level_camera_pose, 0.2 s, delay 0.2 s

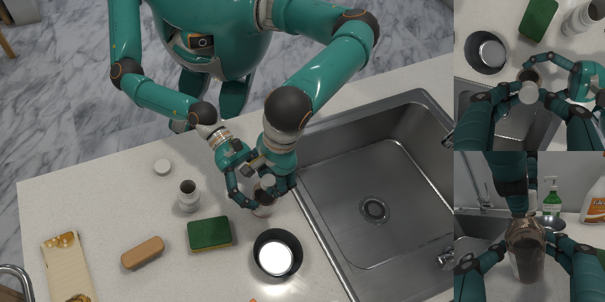R 100 740 351, 60 25 -76, -79 0 -62, 52, tips 0 -40 145, 12 29 146, -12 30 146. L 105 667 352, 0 100 0, -59 0 81, 22, tips 0 20 145, 12 -20 146, -12 -18 146. Camera 809, 2 84 53, 100 -3 0
R525685338560525424421500438052t500500500i500500500m500500500 L526667338500600500441500581022t500500500i500500500m500500500

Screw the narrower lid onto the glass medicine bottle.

R525685338560525424421500438037t500524494i500480495m500480495 L526667338500600500480500598007t500479490i500518494m500517494
